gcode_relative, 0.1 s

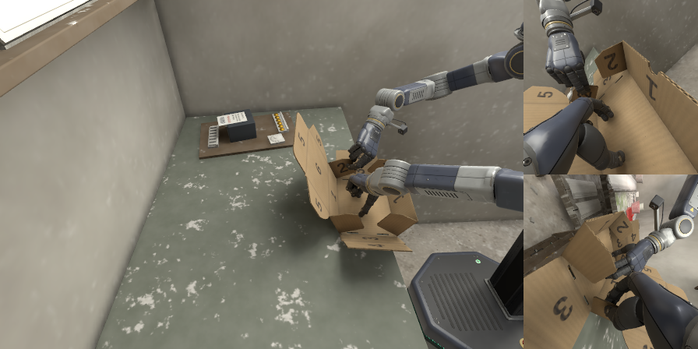R 575 -123 913, 66 -3 -75, 5 100 1, 0, tips 15 43 122, 21 56 124, 8 55 123, -10 43 56, -22 42 51. L 568 11 868, 24 -2 -97, 0 100 -2, 64, tips 14 -9 124, 23 -87 125, 6 -88 125, -10 -41 64, -21 -39 58. Base. Camera 793 697 1575, 7 -77 -64, -100 -2 -9

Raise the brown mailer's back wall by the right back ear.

T1 G91 G1 X-3.3 Y0.3 Z-3.4
T2 G91 G1 X0.0 Y0.0 Z0.0 A0.0 B0.0 C0.0 S67.4
